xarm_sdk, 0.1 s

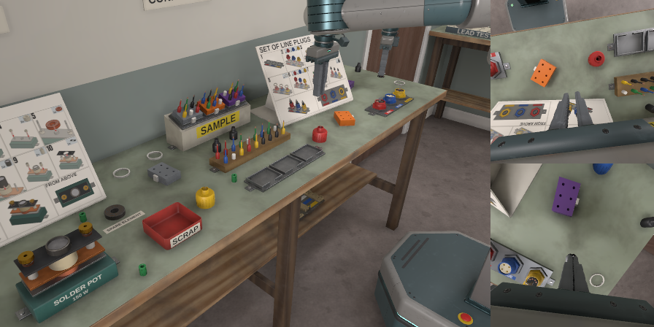R 605 -274 74, 1 0 -100, 37 -93 1, 1. L 590 236 127, 0 0 -100, 0 100 0, 16. Base. Camera -172 1404 651, 60 -62 -52, -72 -70 0
right.set_servo_cartesian([604.6, -274.2, 73.6, 179.6, -0.5, 21.6])
right.set_gripper_position(4)
left.set_servo_cartesian([589.7, 236.3, 126.9, 180.0, 0.2, 179.9])
left.set_gripper_position(104)
base.move(0.0, 0.0, 0.0)

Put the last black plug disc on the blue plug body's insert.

right.set_servo_cartesian([559.7, -219.5, 73.6, 180.0, 0.2, 47.1])
right.set_gripper_position(0)
left.set_servo_cartesian([589.7, 236.4, 127.0, 180.0, 0.2, 179.9])
base.move(0.0, 0.2, 0.0)
